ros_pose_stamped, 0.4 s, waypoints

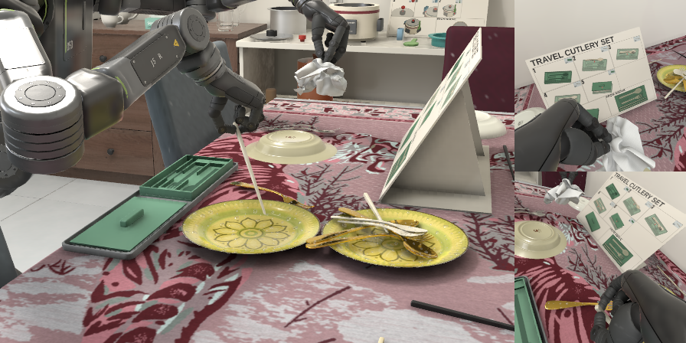R 407 -146 873, -6 20 -98, 95 32 0, 0, tips 17 37 105, 19 53 108, 7 45 63, -11 42 56, -22 42 51. L 579 153 954, -13 -41 -90, -95 30 0, 0, tips 15 -41 125, 24 -50 126, 3 -46 125, -10 -43 56, -22 -42 51. Base. Camera 479 -1302 1197, -3 95 -32, 100 3 -1
right_pose: {position: {x: 0.4071, y: -0.1457, z: 0.8726}, orientation: {x: -0.579, y: -0.808, z: -0.062, w: 0.084}}
right_gripper: {position: 0.0000}
right_thumb: {thumb_x: 0.0175, thumb_y: 0.0371, thumb_z: 0.1055}
right_index: {index_x: 0.0189, index_y: 0.0534, index_z: 0.1080}
right_middle: {middle_x: 0.0068, middle_y: 0.0446, middle_z: 0.0629}
right_ring: {ring_x: -0.0105, ring_y: 0.0425, ring_z: 0.0561}
right_little: {little_x: -0.0220, little_y: 0.0419, little_z: 0.0512}
left_pose: {position: {x: 0.5789, y: 0.1533, z: 0.9537}, orientation: {x: 0.576, y: -0.788, z: 0.129, w: 0.176}}
left_gripper: {position: 0.0000}
left_thumb: {thumb_x: 0.0147, thumb_y: -0.0406, thumb_z: 0.1251}
left_index: {index_x: 0.0243, index_y: -0.0500, index_z: 0.1256}
left_middle: {middle_x: 0.0031, middle_y: -0.0462, middle_z: 0.1252}
left_ring: {ring_x: -0.0104, ring_y: -0.0426, ring_z: 0.0561}
left_little: {little_x: -0.0219, little_y: -0.0420, little_z: 0.0509}
base: {forward: 0.0000, left: 0.0000, turn_left: 0.000}

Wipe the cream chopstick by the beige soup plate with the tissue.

right_pose: {position: {x: 0.4288, y: -0.1067, z: 0.9131}, orientation: {x: -0.547, y: -0.796, z: -0.147, w: 0.214}}
right_thumb: {thumb_x: 0.0183, thumb_y: 0.0427, thumb_z: 0.1031}
right_index: {index_x: 0.0201, index_y: 0.0474, index_z: 0.1048}
right_middle: {middle_x: 0.0068, middle_y: 0.0447, middle_z: 0.0629}
right_ring: {ring_x: -0.0103, ring_y: 0.0424, ring_z: 0.0561}
right_little: {little_x: -0.0216, little_y: 0.0418, little_z: 0.0511}
left_pose: {position: {x: 0.5789, y: 0.1531, z: 0.9538}, orientation: {x: 0.576, y: -0.788, z: 0.129, w: 0.176}}
left_thumb: {thumb_x: 0.0172, thumb_y: -0.0603, thumb_z: 0.1175}
left_index: {index_x: 0.0212, index_y: -0.0412, index_z: 0.1222}
left_middle: {middle_x: 0.0048, middle_y: -0.0392, middle_z: 0.1210}
left_ring: {ring_x: -0.0101, ring_y: -0.0422, ring_z: 0.0562}
left_little: {little_x: -0.0214, little_y: -0.0417, little_z: 0.0504}
base: {forward: 0.0000, left: -0.0001, turn_left: 0.000}
